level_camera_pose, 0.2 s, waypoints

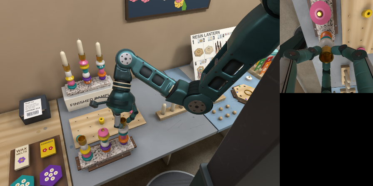R -50 549 430, 1 100 0, 23 -1 97, 24, tips 0 -20 151, 17 10 151, -18 10 152. Base. Camera 730, 2 68 73, 100 -3 0
R487637357501600500523499597024t500500500i500500500m500500500 B500500500

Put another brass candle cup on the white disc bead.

R487639357500600501522500598010t500514494i484490491m517490491
